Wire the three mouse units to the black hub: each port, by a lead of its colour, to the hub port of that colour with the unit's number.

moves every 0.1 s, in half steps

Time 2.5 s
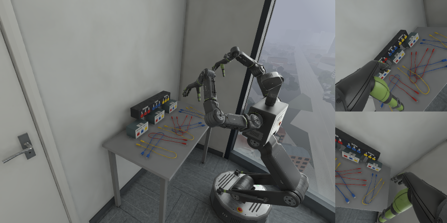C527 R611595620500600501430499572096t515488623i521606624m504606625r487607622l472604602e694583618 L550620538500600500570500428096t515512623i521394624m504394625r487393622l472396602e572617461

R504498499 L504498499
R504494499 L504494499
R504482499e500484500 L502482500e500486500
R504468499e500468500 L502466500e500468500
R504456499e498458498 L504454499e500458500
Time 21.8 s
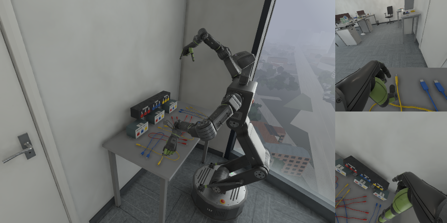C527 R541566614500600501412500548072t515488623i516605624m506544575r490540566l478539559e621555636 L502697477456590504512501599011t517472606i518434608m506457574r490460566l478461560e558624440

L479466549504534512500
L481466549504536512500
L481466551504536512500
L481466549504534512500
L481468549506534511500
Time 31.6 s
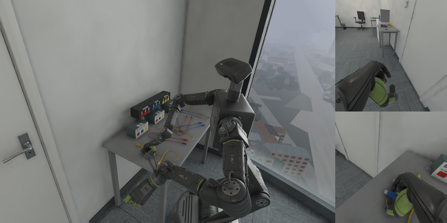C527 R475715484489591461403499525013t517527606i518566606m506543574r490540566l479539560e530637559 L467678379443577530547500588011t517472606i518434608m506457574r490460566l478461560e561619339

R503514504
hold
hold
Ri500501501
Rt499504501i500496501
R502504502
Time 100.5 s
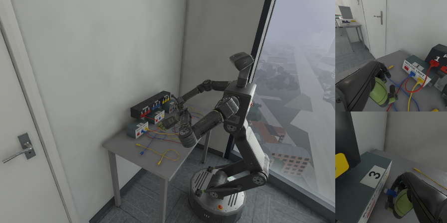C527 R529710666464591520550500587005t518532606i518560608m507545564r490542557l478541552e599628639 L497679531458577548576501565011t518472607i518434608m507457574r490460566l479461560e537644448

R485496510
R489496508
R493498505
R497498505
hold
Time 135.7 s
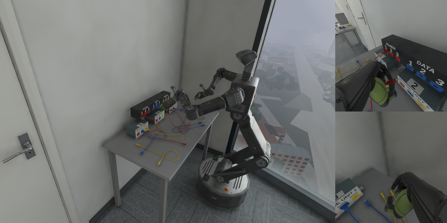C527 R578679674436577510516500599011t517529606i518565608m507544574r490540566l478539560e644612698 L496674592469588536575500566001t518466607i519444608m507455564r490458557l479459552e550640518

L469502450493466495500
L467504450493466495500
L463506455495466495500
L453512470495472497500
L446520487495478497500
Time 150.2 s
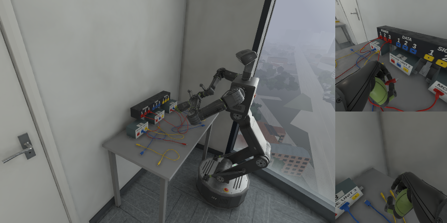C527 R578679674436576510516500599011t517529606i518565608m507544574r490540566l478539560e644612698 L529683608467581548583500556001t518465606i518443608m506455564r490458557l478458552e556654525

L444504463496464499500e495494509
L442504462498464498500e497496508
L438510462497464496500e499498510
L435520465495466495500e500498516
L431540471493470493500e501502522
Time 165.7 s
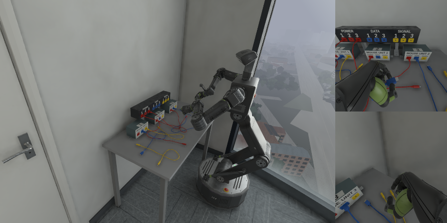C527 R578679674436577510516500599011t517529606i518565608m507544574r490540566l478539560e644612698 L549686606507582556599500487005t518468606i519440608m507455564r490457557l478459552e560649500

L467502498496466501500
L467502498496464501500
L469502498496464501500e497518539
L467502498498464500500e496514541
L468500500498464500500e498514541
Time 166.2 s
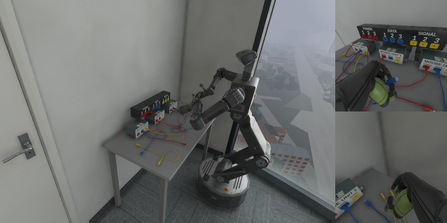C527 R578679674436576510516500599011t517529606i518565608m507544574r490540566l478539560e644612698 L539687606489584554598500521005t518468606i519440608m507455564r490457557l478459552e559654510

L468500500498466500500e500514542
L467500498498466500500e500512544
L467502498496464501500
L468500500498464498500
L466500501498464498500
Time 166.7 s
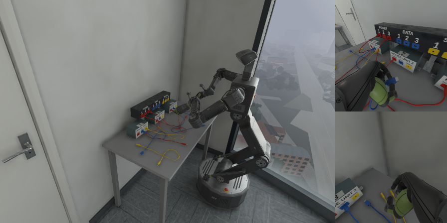C527 R578679674436577510516500599011t517529606i518565608m507544574r490540566l478539560e644612698 L529688605472585545586500552005t518468606i519440608m507455564r490457557l478459552e559658521

L465502499498464498500
L465504499498466498500
L462506499498466498500
L458512502496464499500e499496551
L454524500495466497500
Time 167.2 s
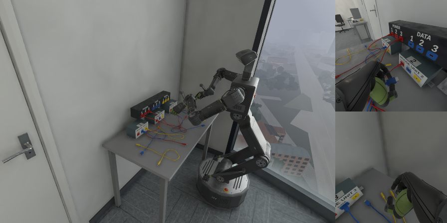C527 R578679674436576510516500599011t517529606i518565608m507544574r490540566l478539560e644612698 L517691604461587532564500577005t518468606i519440608m507455564r490457557l478459552e559659534

L448534501495468495500
L448548501495478495500
L452556503495488495500t500497498i500506497r500500499l500499499
L458558500495496495500t500496498i501507497m500500499
L466550501497500494500t500495497i501508496
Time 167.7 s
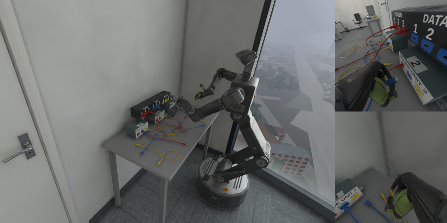C527 R578679674436576510516500599011t517529606i518565608m507544574r490540566l478539560e644612698 L504704604462590520549501587005t518468606i518440608m507455564r490457557l478458552e561659546

L482528499t500494497
L496506499t500493497i502509495
Lt500494497i502508496r500499499
L502498498t500497498i501505497m500499499l500500499
Lt499498499m500499500
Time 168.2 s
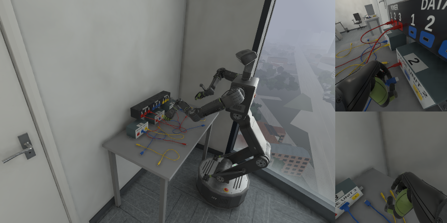C527 R578679674436576510516500599011t517529606i518565608m507544574r490540566l478539560e644612698 L501708604463591520549501587005t519468606i519440608m507455563r490457556l478458551e562659547

L500500498m500500501r500500501l501500500
L494508499500500498500
L492512501r500501501l501501501
L496506501
hold
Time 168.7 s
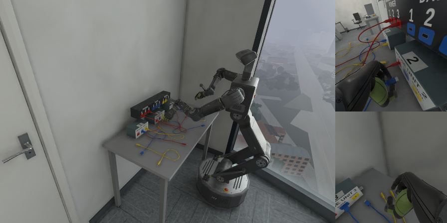C527 R578679674436576510516500599011t517529606i518565608m507544574r490540566l478539560e644612698 L500711604464591520549500587005t518468607i518440608m507455564r490457557l479459552e562659548

hold
hold
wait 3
L496496501
L490496503
L483496506500502500500
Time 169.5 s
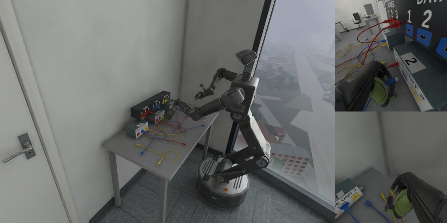C527 R578679674436576510516500599011t517529606i518565608m507544574r490540566l478539560e644612698 L498710605464591520549500587005t518468607i518440608m507455564r490458557l479459552e562659549

L479496507
L479496509
L483496508
L489496506
L492496503
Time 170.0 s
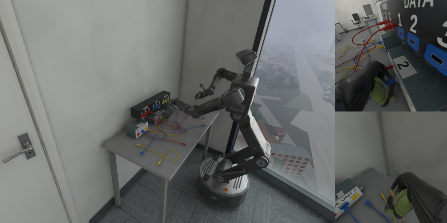C527 R578679674436576510516500599011t517529606i518565608m507544574r490540566l478539560e644612698 L494710607464591520550501587005t518468607i518440608m507455564r490458557l479459552e561656554

L494496501
L496496501
Lt501496498i501506497l500499500
Li501507497m500500499
Lt501495497i501508496r499499499
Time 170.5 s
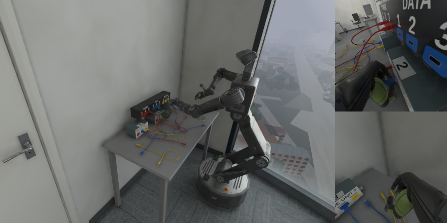C527 R578679674436576510516500599011t517529606i518565608m507544574r490540566l478539560e644612698 L493710607464591520550501587005t517468606i518440608m507455563r490458557l478458552e561656555

Lt502494497l500500499
Lt502493496i502509495
Lt502489495i503513493m500500501l501500500
Lt503481489i505520487r500501501
Lt503477486i505523483l500500501
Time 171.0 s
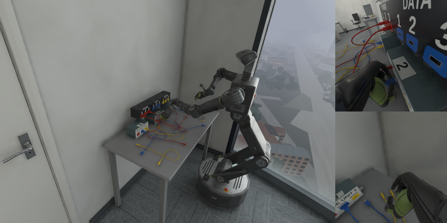C527 R578679674436576510516500599011t517529606i518565608m507544574r490540566l478539560e644612698 L493710607464591520550501587005t518468606i519440608m507455564r490457557l478458551e561656555

L498496502500498500500t503476485i504523483m500500499r501500500
L496496503i506524482r500499499
L493496505500496500500i506524483l500500499
L489496508500496500500t504475484
L487494508
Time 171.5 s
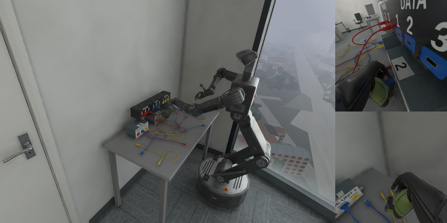C527 R578678674436576510516500599011t517529606i518565608m507544574r490540566l478539560e644612698 L492710608464591518547501588005t517467607i518440608m507455563r490457556l478458551e562654558

L489494508
hold
hold
hold
hold
hold
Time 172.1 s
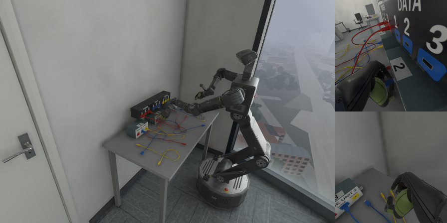C527 R578679674436576510516500599011t517529606i518565608m507544574r490540566l478539560e644612698 L492710609464591518547501588005t517467607i518440608m507455563r490457556l478458551e562654559

L500498502t503483490i504517489
L504500501t501496498i501505498
Lt500502500i500499500
L504500499t499504501i499496500
L508500497t499507500i499492500m500500501r500501501l500500501e495496497
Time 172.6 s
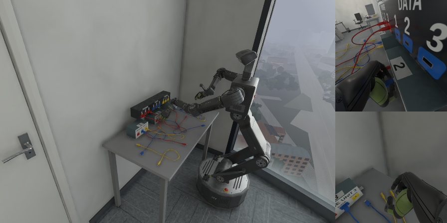C527 R578679674436576510516500599011t517529606i518565608m507544574r490540566l478539560e644612698 L492710609464591518547501588007t518469607i518438608m507455563r490457556l478458551e562654559

L513500492i499493499m500501505r500502503l501501504
L518498487500502500500t500502499i500496499m500502507r500503505l501501503
L524502483m500502508r500502506l501502505
L520500485500502500500i500501500m500500506r500500504l500500503
L514502488500502500500m500499504r500500502l500500503
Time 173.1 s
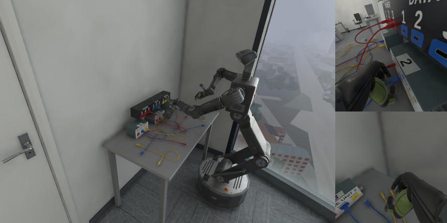C527 R578679674436576510516500599011t517529606i518565608m507544574r490540566l478539560e644612698 L497711606464591519548501588014t517473606i517432607m507457572r490460562l478460556e561657553

Lr500500502l500500502
L503498495r500500502
Lm500500501r500500502
Lr500500502l501500501
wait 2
L502498500l500501501
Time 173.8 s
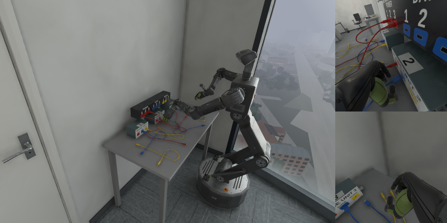C527 R578679674436576510516500599011t517529606i518565608m507544574r490540566l478539560e644612698 L497711606464591519549501587013t517473606i517433608m507456574r490460566l479460559e561657551

hold
hold
hold
L501498494t500495500i500505500
L503500492500502498500
hold
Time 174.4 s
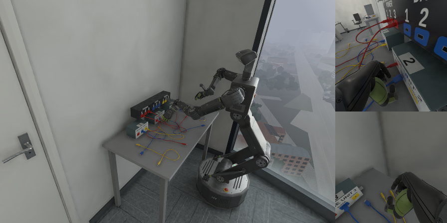C527 R578679674436576510516500599011t517529606i518565608m507544574r490540566l478539560e644612698 L498711605465592519549501587009t517470606i518436608m507456574r490460566l478461560e561658550

L501498496500500500500i500505500
Lt500499500i500505500
Lt500503500i501505500
Lt500504500i501505500
Li501505500
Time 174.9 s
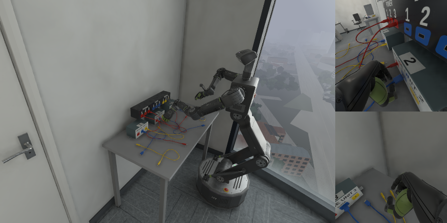C527 R578679674436576510516500599011t517529606i518565608m507544574r490540566l478539560e644612698 L498711605465592519549501587006t517470606i519443608m507456574r490460566l478461560e561658550

L500496500i500505500
L500494500i500505500
L500492500t500498500i500501499
L498492500t501492497i501506496m500500498r500500498l501499498
L494492503t501486494i502511492m500500497r500500497
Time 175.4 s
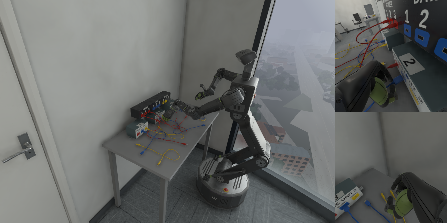C527 R578679674436576510516500599011t517529606i518565608m507544574r490540566l478539560e644612698 L497710605465592519549501587002t517470606i519448607m507456574r490460566l478461559e561657550

L489492508t502483492i503514490m500500497l501499497
L485492510t502485493i503514491m500500497r500500497
L482490517i503515491m500500497r500500497l500500498
L482486517t502486492i503516490m500500497l500500498
L484486516t503485492m500500497r500500497l500500498
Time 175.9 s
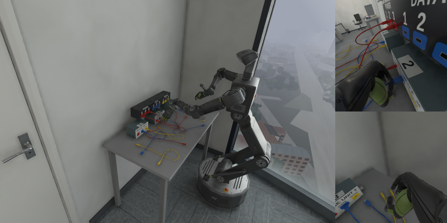C527 R578678674436576510516500599011t517529606i518565608m507544574r490540566l478539560e644612698 L496710605465592518548501588000t517464605i519449607m507456569r490460561l479460555e561656553

L486488516i504517489m500500497l501499498
L486492514
L486494514t503485491m500500497r500499497l500499498
hold
L486490516
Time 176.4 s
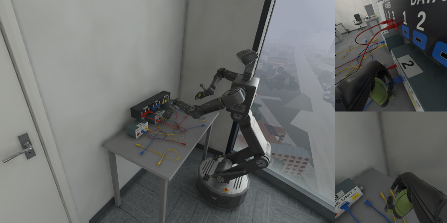C527 R578678674436576510516500599011t517529606i518565608m507544574r490540566l478539560e644612698 L496710605465592518548501588000t516464606i519449608m507456565r490459558l478459552e561656553

L486488516t503484491i504517488m500499498r500499499l500499498
hold
hold
L495492509t503486493i503515490m500500501l500500501
L503498504t502494497i501504495m500501505r500501502
L504500501t501504500i499491499m499501510r500501506l501502505
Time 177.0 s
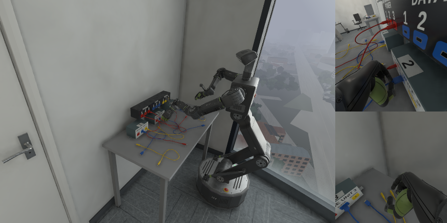C527 R578679674436577510516500599011t517529606i518565608m507544574r490540566l478539560e644612698 L496711605464592519549501587000t517464606i519448607m507456566r490459558l478458552e561657552

L504498501t501508501i498486500m499500507l501503507
L508494497t501509502i498485501m500500503
L515490490i499489501m500500502r500500502l500501504
L526482482498498498500t500502500i500497500m500500502r500500502
L533468477i500501500m500500503
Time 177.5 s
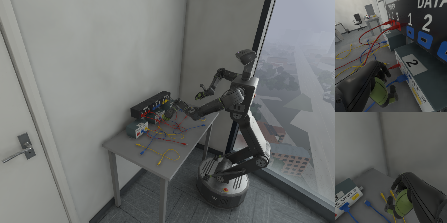C527 R578679674436576510516500599011t517529606i518565608m507544574r490540566l478539560e644612698 L500708603465592518548501587013t518472607i517432608m506456573r490459564l479461559e561658549

L531442479r500500502e483492468
L528416482i500502500e478480471
L526402484r500500502e479476479
L527402488500502500500e479474483
L534414497500512500500e469456478
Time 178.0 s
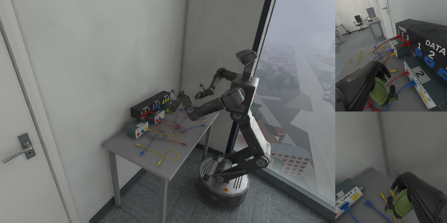C527 R578679674436576510516500599011t517529606i518565608m507544574r490540566l478539560e644612698 L508685600465592519550501587012t517472607i517434608m506456574r490459566l479461559e556654541

L541432504500524500500e460436471
L546460512500532500500e472452474
L545484516500534500500
L541498521500534498500
L539506523500536498500
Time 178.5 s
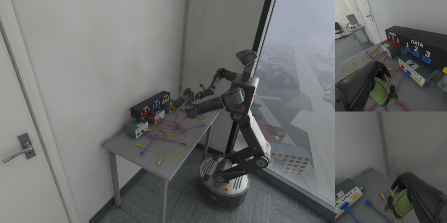C527 R578679674436576510516500599011t517529606i518565608m507544574r490540566l478539560e644612698 L520679605473592528574501568012t517472607i517434608m506456574r490459566l479461559e551645534

L538508523500536500500
L538508523502536500500
L539510523502536500500
L539510523500534500500e498498488
L538510523500534500500e498496488
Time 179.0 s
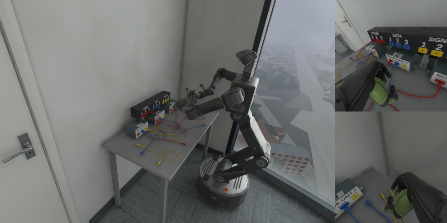C527 R578679674436576510516500599011t517529606i518565608m507544574r490540566l478539560e644612698 L530682612483592536592501539012t517472607i517434608m506456574r490459566l479461559e552646530

L538508523502536500500e498496488
L539510523502536500500
L538510523500536500500
L538508523500534500500
L538508523500534500500
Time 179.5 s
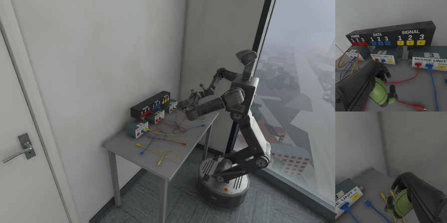C527 R578679674436576510516500599011t517529606i518565608m507544574r490540566l478539560e644612698 L540685620496592540600501507012t517472607i517434608m506456574r490459566l479461559e552646528

L538510523502536500500
L538510523502536500500
L538508523500534500500
L538510525500534500500e496494503
L538516525502536500500e498494502
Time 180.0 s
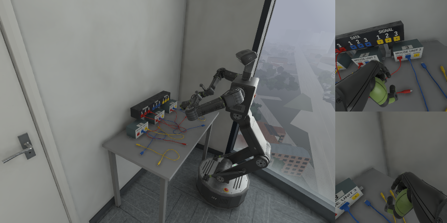C527 R578679674436576510516500599011t517529606i518565608m507544574r490540566l478539560e644612698 L551689627510592539596501474012t517472607i518434608m506456574r490459566l479461559e552646527

L536524523502534500500
L528544516500526500500
L520560511500516500500
L509562505
L504556499500502500500e512522500
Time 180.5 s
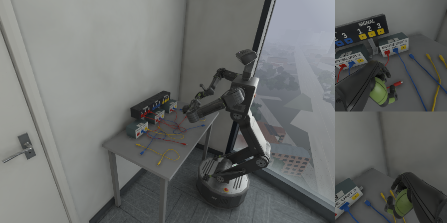C527 R578679674436576510516500599011t517529606i518565608m507544574r490540566l478539560e644612698 L556703631517592536590500457012t517472607i518434608m506456574r490459566l479461559e554651528

L502540498e506512501
L500522498
L502510498
hold
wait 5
L499504504t500499499i500501499
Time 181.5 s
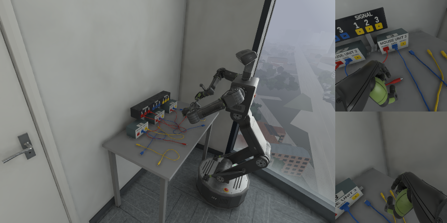C527 R578679674436576510516500599011t517529606i518565608m507544574r490540566l478539560e644612698 L556708631517592536590500457012t517472607i518434608m506456574r490459566l479461559e555653528

L498512512t500495498i500504498m500500498r500500498l500500499
L499522520502502500500t500498499i500502499m499500500r500500499l501500500
L497530525t501496499i501504499m500500498r500500498l500500499
L499532518t500502501i500499501m500500502r500500501l500500501
L501528506
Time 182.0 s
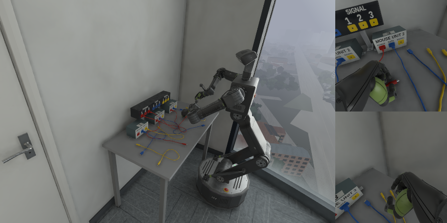C527 R578679674436576510516500599011t517529606i518565608m507544574r490540566l478539560e644612698 L555714636517591537590500456006t518468605i518438606m506457573r490459565l479461559e558657533

L500518500500500500500m500500502
L500510498
L502504498
hold
Lt500500501
hold
Lt500496501i500504500
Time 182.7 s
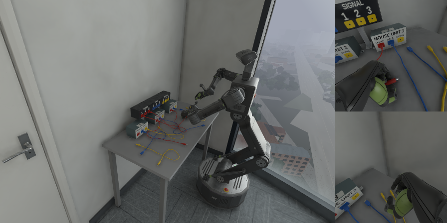C527 R578679674436576510516500599011t517529606i518565608m507544574r490540566l478539560e644612698 L555717636517591537590500456009t518470606i518436607m506457574r490459566l478461560e558658533

Lt500496501i500504501
Li500504501
Lt499497500i500505500
Li500505500
Li501505500
